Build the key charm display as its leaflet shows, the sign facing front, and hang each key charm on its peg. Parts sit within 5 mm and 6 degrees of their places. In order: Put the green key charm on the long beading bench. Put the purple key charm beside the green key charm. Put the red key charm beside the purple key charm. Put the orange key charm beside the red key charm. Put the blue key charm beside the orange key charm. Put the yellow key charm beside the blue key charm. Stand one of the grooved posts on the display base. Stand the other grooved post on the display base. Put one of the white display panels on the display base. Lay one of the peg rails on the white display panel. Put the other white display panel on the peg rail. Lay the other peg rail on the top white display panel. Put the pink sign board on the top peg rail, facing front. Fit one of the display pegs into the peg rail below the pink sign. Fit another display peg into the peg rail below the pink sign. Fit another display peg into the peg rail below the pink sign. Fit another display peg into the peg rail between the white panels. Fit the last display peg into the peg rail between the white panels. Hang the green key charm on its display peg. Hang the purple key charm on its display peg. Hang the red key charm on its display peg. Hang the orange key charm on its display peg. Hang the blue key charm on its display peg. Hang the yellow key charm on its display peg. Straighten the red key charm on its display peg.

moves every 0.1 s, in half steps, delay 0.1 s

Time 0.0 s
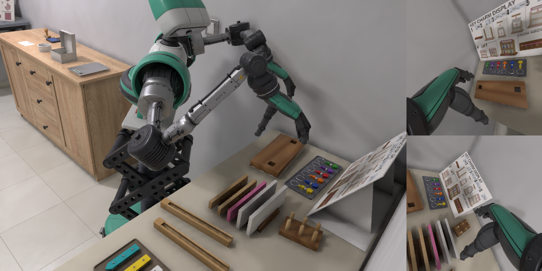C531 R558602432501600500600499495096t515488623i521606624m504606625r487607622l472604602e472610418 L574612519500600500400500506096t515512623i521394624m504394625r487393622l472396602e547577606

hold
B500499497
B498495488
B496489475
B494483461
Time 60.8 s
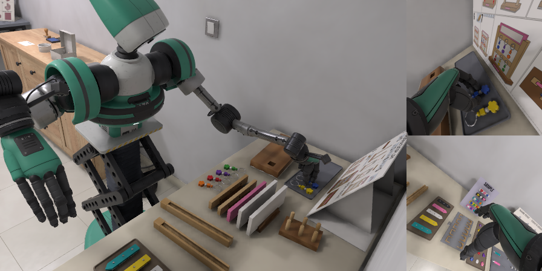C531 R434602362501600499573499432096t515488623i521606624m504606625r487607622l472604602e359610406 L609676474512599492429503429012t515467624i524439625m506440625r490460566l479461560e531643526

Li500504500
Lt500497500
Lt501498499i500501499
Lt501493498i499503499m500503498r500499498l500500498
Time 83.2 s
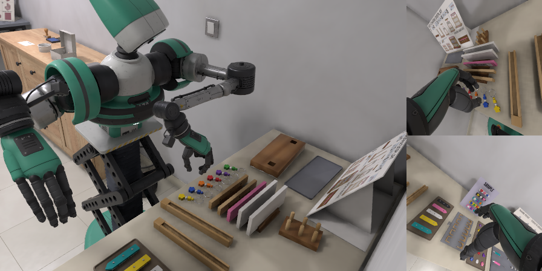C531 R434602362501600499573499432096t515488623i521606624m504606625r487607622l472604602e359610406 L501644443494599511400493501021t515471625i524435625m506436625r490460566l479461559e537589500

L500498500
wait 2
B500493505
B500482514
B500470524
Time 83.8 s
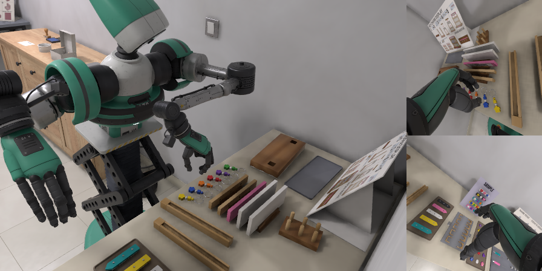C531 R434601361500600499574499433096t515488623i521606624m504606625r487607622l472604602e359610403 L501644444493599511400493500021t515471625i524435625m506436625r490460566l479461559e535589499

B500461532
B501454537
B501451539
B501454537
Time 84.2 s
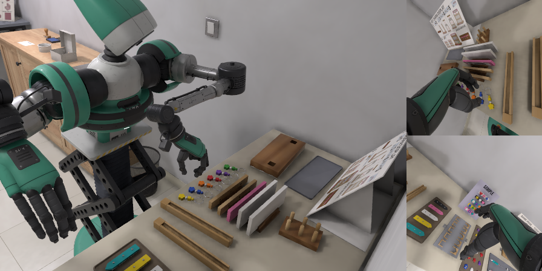C531 R436602349501600499580499439096t515488623i521606624m504606625r487607622l472604602e358610383 L496644437492599511401493491021t515471625i524435625m506436625r490460566l479461559e525589496

B500461532
B500471524
B500482514
hold
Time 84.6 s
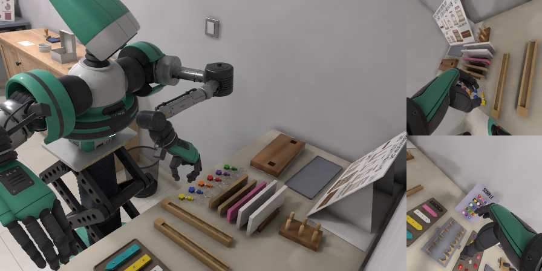C531 R440602339501600500584499446096t515488623i521606624m504606625r487607622l472604602e359610369 L492644431492599511402494483021t515471625i524435625m506436625r490460566l479461559e517589494

hold
hold
hold
L498500498
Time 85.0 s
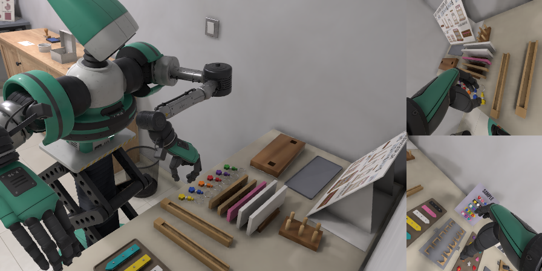C531 R441602339501600499585499447096t515488623i521606624m504606625r487607622l472604602e359610369 L492644432491599510402493482021t515471625i524435625m506436625r490460566l479461559e517589494

hold
hold
hold
L500498500500496500500t500503499i500498500m500497500
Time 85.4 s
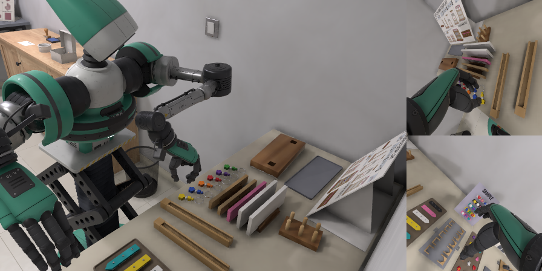C531 R440602339501600500585499447096t515488623i521606624m504606625r487607622l472604602e359610369 L492644431491599510402493482021t515471625i524435625m506436625r490460566l479461559e517589494

L500498498502488500500t500508499i500492500m500491500e495486493
L501498494504476499500t500508500e490480483
L503496492504466499500e482472474
L502500486506454501500e477476467
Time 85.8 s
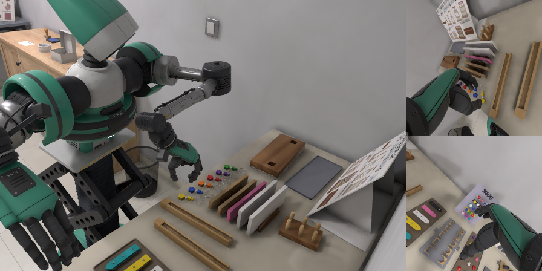C531 R441602339501600500585499447096t515488623i521606624m504606625r487607622l472604602e359610369 L492644431490599511404494471035t515478624i524428625m506428625r490460566l479461559e515586490

L506504483508446501500e470474460
L507520481508442501500e468482456
L510536482506444501500e470488462
L510556486506450501500e479518469
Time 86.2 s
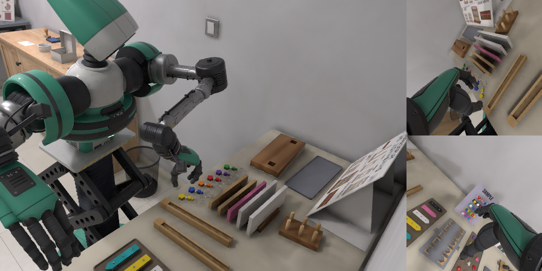C531 R441602339501600500584499447096t515488623i521606624m504606625r487607622l472604602e359610369 L493647427485598511422496438038t515480624i524427625m506427625r490460566l479461559e509582482

L511566490504460501500e491548479
L508570497504474499500e498566488
L506564501502486500500e501562496
L503546504500494500500e502542500
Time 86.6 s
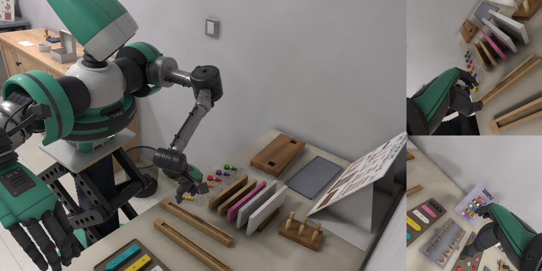C531 R441602339501600500584499447096t515488623i521606624m504606625r487607622l472604602e359610369 L495660426482598511440498420038t515480624i524427625m506427625r490460566l479461559e508593479

L500526502e503522504
L500510500
hold
hold
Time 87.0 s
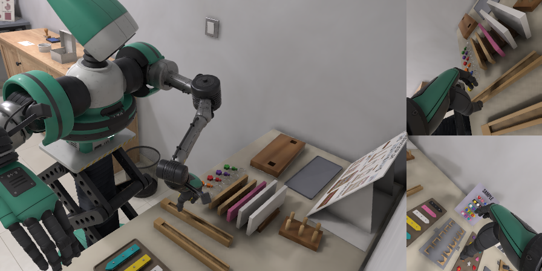C531 R441602339501600500585499447096t515488623i521606624m504606625r487607622l472604602e359610369 L495665426482598510441498419038t515480624i524427625m506427625r490460566l479461559e508596479

hold
L498504502502500500500
L498512502502500498500e498518498
L496528503504500497500e495536497
L498540502e494546499
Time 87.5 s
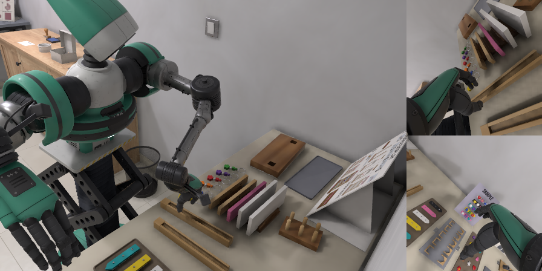C531 R440602339501600500584499447096t515488623i521606624m504606625r487607622l472604602e359610369 L495666426483598511441499419038t515480624i524427625m506427625r490460566l479461559e507600479

L498546502e494546499
L500542500e494534499
L498532500e494526499
L500518500e496518501
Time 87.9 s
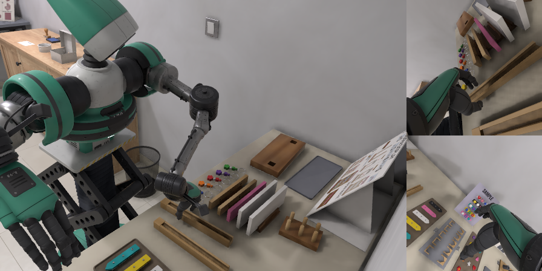C531 R441602339501600500585499447096t515488623i521606624m504606625r487607622l472604602e359610369 L495675426483598512441500419038t515480624i524427625m506427625r490460566l479461559e506607478

hold
hold
hold
hold
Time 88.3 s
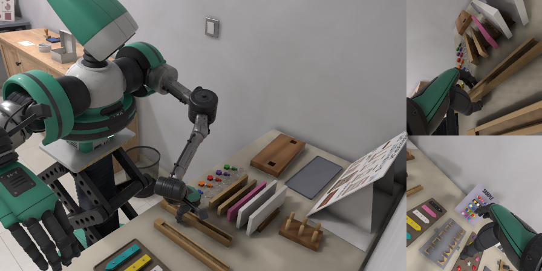C531 R441602339501600500585499447096t515488623i521606624m504606625r487607622l472604602e359610369 L495677426483598512441500419038t515480624i524427625m506427625r490460566l479461559e506608479

Lt500496500i500502500m500502500
Lt500491500i500508500m500508500
Lt500494500i500510500m500511500
Lt500495500i500504500m500504500
Li500504500m500501500
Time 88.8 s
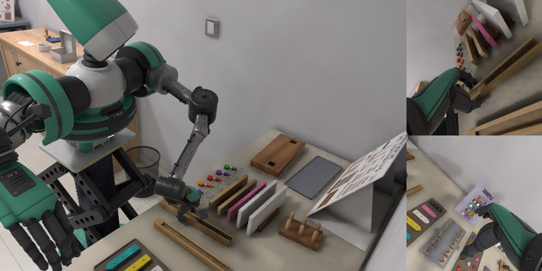C531 R441602339501600500585499447096t515488623i521606624m504606625r487607622l472604602e359610369 L495677426483598512441500419024t515474625i524434625m506434625r490460566l479461559e506608479

Lt501486496i499505498m500504498r500499499l500500499
Lt503473490i498512496m500512495r500500497l500500497
Lt504464485i497517494m499517493
Lt504467486r500500497
Lt504467486i498518494m499518493r500500497l501499498
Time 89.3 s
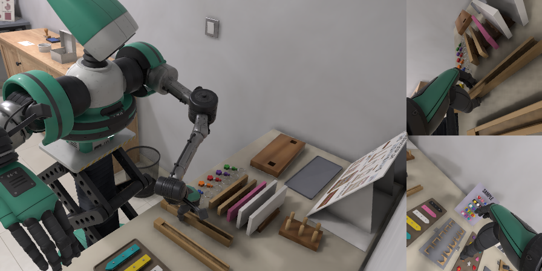C531 R441602339501600500585499447096t515488623i521606624m504606625r487607622l472604602e359610369 L495677426483598512441500419020t515470624i523435625m506435625r490460563l479461556e506608479

Lm500517493l501499498
L500492500t504468486m500516493r500500497l501499498
L500484500500502500500t503471488i498515495m500514494l500500498
L500472500t502473490i498514496m500513495r500499497l500500498e504478499
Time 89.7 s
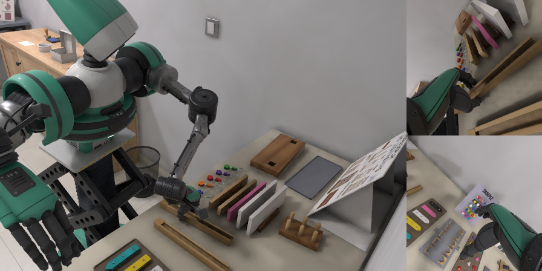C531 R441602339501600500585499447096t515488623i521606624m504606625r487607622l472604602e359610369 L495676426483598512441500419020t515470624i524435625m506435625r490460560l479460554e506608479

L500466500t502475491i498513496m500512495l500500498e506468499
L500468500t502477492i499512496r500499498l500499498e504470499
L500478500t502479492i499511496m499511495r500499498e502480498
L500486500t502480493m499510496
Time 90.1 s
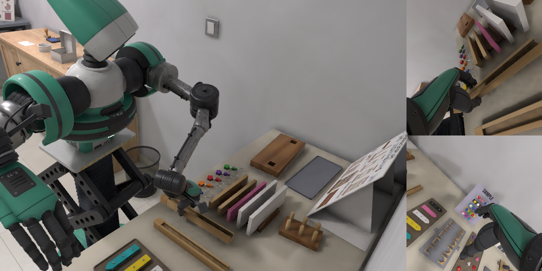C531 R441602339501600500585499447096t515488623i521606624m504606625r487607622l472604602e359610369 L495670426483598512440500420020t515471624i524435625m507435625r490459557l478459552e507602479

Lt501480494i498510497r500499499
Lt502475491i498512496m499511495r500498499
Lt503473490i498513496m499512495
hold
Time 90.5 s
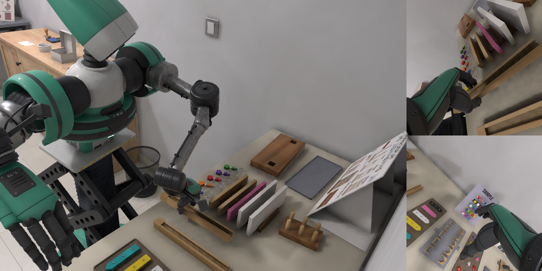C531 R441602339501600500585499447096t515488623i521606624m504606625r487607622l472604602e359610369 L495669426483598512440500420020t515471624i524436625m506436625r490457556l478459551e507602479

L502498500498500500500t503472490m500513495
L506494497496498503500t503472489e505490503
L511488492491496509500e512478510
L518480487484492516500t503473490e516470516
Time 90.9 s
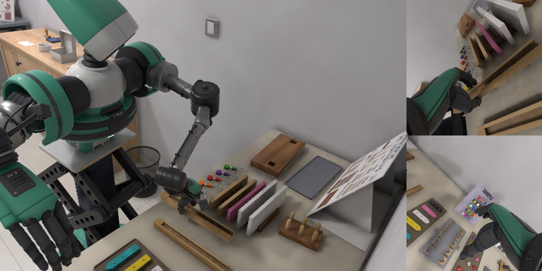C531 R441602339501600500585499447096t515488623i521606624m504606625r487607622l472604602e359610369 L495669425482598511441498419020t515471624i524435625m507435625r490457556l478459551e508600479

L526472482479490521500e522464527
L533466477474486528500t502475491m499512495e528472539
L537464475468486533500e532488544
L539462472467484535500t502476491i498512496e531498546
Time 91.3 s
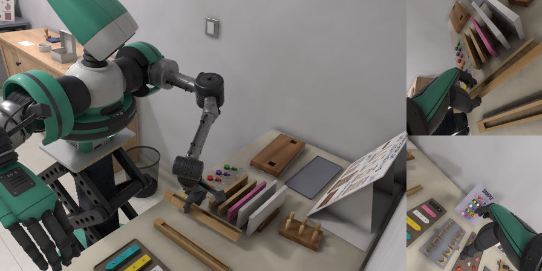C531 R440602339501600500585499447096t515488623i521606624m504606625r487607622l472604602e359610369 L500663421465594494450476417020t515471624i524435625m507435625r490457556l478459551e513595486

L541460474466484533500
L541460476464484533500t502477492m499511495
L546460483462488532500
L553458491461490528500
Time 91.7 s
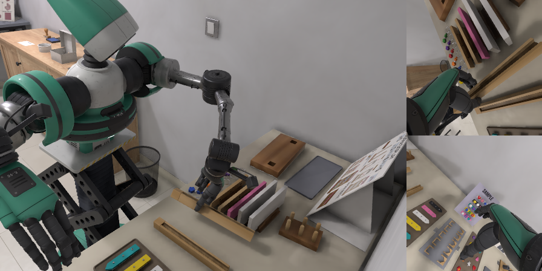C531 R441602339501600500585499447096t515488623i521606624m504606625r487607622l472604602e359610369 L507655414447578468468446422020t515471624i523435625m507435625r490457556l478459551e518597496

L561456500459494524500t502475491i499513496m499512495
L568452509455496523500
L573452514452498519500
L575450518452498517500
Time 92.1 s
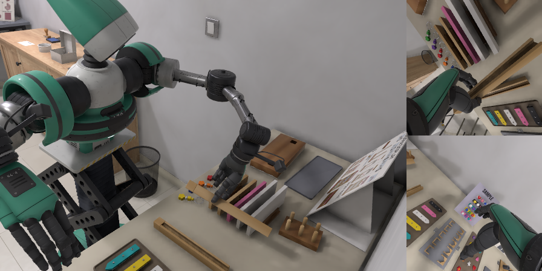C531 R441602339501600500585499447096t515488623i521606624m504606625r487607622l472604602e359610369 L520644414437555446482421441020t515471624i524435625m506435625r490457556l478459551e523600509

L573452520452498515500
L572456524453498513500
L569462531452500507500
L566466539454504500500
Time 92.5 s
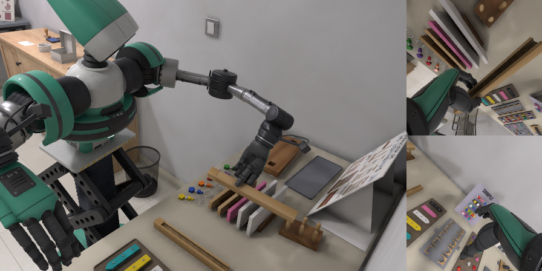C531 R441602339501600500585499447096t515488623i521606624m504606625r487607622l472604602e359610369 L535634417433528431491405470020t515471624i524435625m506435625r490457556l478459551e524604520

L564474550453504493500
L558480556454506486500
L555484563453506480500
L556484565453506480500
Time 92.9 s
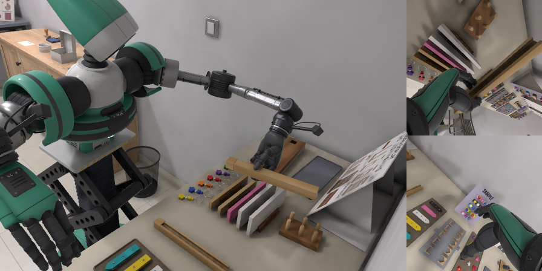C531 R441602339501600500585499447096t515488623i521606624m504606625r487607622l472604602e359610369 L547628427431508428485401503020t515471624i524435625m506435625r490457556l478459551e523609532

L556488567455506478500
L554488565455506478500
L550490566456504476500e487516540
L546494568460504473500
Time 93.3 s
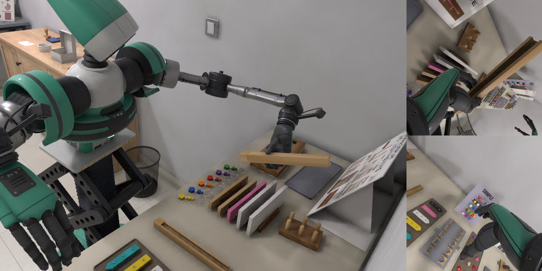C531 R441602339501600500585499447096t515488623i521606624m504606625r487607622l472604602e359610369 L559625441429496430471411535020t515471624i524435625m506435625r490457556l478459551e521614541

L541500573463502469500
L533510574469500464500
L527514577472498459500
L523516580474498457500
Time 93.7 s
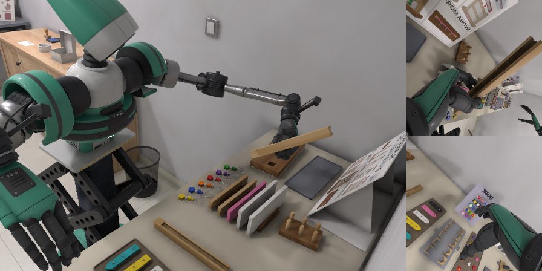C531 R441602339501600500585499447096t515488623i521606624m504606625r487607622l472604602e359610369 L567626455427496431453431554020t515471624i524435625m506435625r490457556l478459551e517617550

L519520580476496455500
L519522580476496455500
L517522580477496455500e474506546
L519520580476496457500
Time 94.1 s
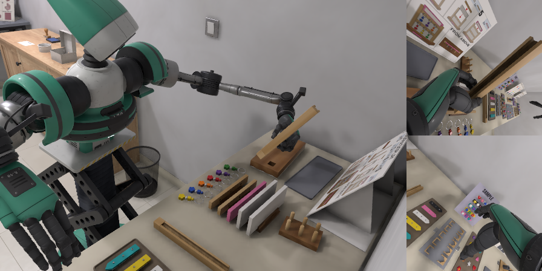C531 R441602339501600500585499447096t515488623i521606624m504606625r487607622l472604602e359610369 L571631472430506429434459562020t515471624i524435625m506435625r490457556l478459551e512619560

L519520578476496457500e475520526
L518526572478496461500e477534511
L515530563481496466500e482540501
L509534549484498474500e487536492
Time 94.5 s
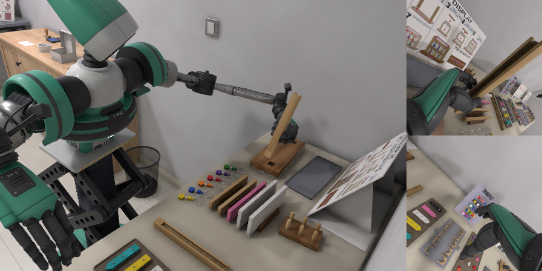C531 R441602339501600500585499447096t515488623i521606624m504606625r487607622l472604602e359610369 L575636487436515425424490564020t515471624i524435625m506435625r490457556l478459551e507624564

L505536534489500481500
L503534518494500489500
L501528506
L500518502
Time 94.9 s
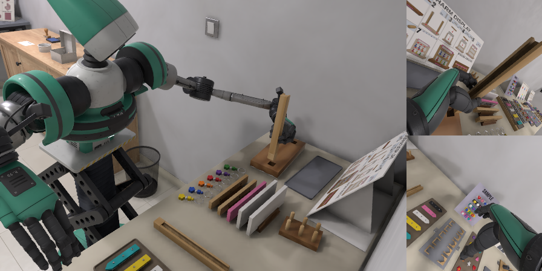C531 R441602339501600500584499447096t515488623i521606624m504606625r487607622l472604602e359610369 L577643493438517423422504563020t515471624i524435625m506435625r490457556l478459551e506629562

L500510500
hold
hold
hold
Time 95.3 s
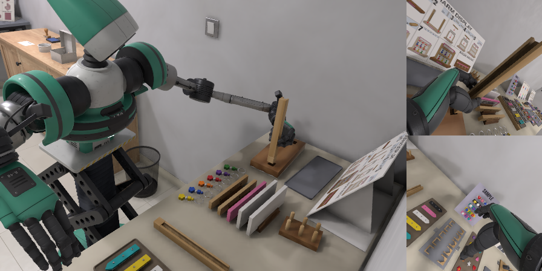C531 R441602339501600500585499447096t515488623i521606624m504606625r487607622l472604602e359610369 L577645493438517423422503563020t515471624i524435625m506435625r490457556l478459551e506629561

Lt502476492m500511496
hold
L502502500
L502506500502498500500
L504512499504496501500
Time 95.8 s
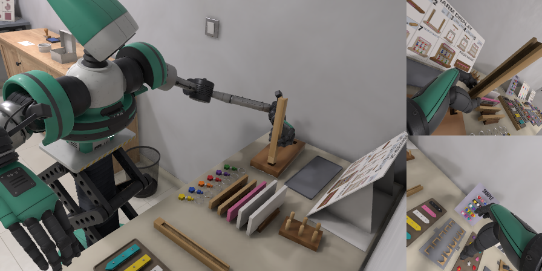C531 R441602339501600500585499447096t515488623i521606624m504606625r487607622l472604602e359610369 L577645493438517423422503563020t514471624i524436625m507435625r490457556l478459551e507629561

L504514501504496501500t503477492i498511496
L504516501
L502512500500498500500t503478493m499510496
L500508500t503477492m499511495
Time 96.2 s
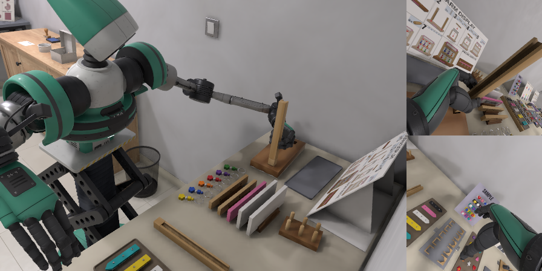C531 R441602339501600500585499447096t515488623i521606624m504606625r487607622l472604602e359610369 L578649493440518422421501561020t514471624i524436625m507435625r490457556l478459551e507630560

L498508500t503476491i498512496m499512495
hold
Lt502474490i498513496m499513495
Lt502473490
